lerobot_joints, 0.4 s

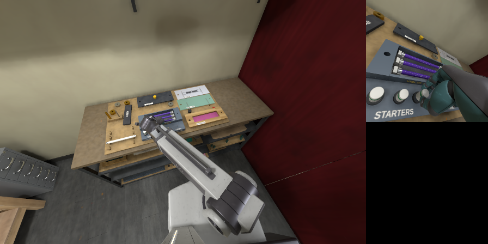R joints -39 82 38 -34 -64 68, 557 303 910, 0 0 -100, 95 -32 0, 13, tips 15 33 122, 24 62 123, 7 61 123, -8 29 64, -17 31 56. Torso joints 686. Base. Camera 27 165 1658, 60 -6 -80, -9 -100 0
{"j1.pos": -39.0, "j2.pos": 81.6, "j3.pos": 38.4, "j4.pos": -34.2, "j5.pos": -64.1, "j6.pos": 67.9, "grip.pos": 14, "thumb_x.pos": 14.5, "thumb_y.pos": 33.4, "thumb_z.pos": 121.6, "index_x.pos": 23.8, "index_y.pos": 61.5, "index_z.pos": 122.7, "middle_x.pos": 7.1, "middle_y.pos": 61.0, "middle_z.pos": 123.0, "ring_x.pos": -7.7, "ring_y.pos": 28.5, "ring_z.pos": 64.1, "little_x.pos": -16.7, "little_y.pos": 30.6, "little_z.pos": 56.5, "t1.pos": 686.4, "forward.pos": 0.0, "left.pos": 0.0, "turn_left.pos": 0.0}

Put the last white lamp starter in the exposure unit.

{"j1.pos": -39.1, "j2.pos": 80.0, "j3.pos": 39.9, "j4.pos": -35.0, "j5.pos": -62.7, "j6.pos": 69.1, "grip.pos": 0, "thumb_x.pos": 15.5, "thumb_y.pos": 49.2, "thumb_z.pos": 115.7, "index_x.pos": 22.8, "index_y.pos": 57.4, "index_z.pos": 121.7, "middle_x.pos": 5.4, "middle_y.pos": 49.1, "middle_z.pos": 117.6, "ring_x.pos": -8.7, "ring_y.pos": 29.2, "ring_z.pos": 63.3, "little_x.pos": -16.2, "little_y.pos": 30.8, "little_z.pos": 57.4, "t1.pos": 686.4, "forward.pos": -0.1, "left.pos": 0.0, "turn_left.pos": 0.0}
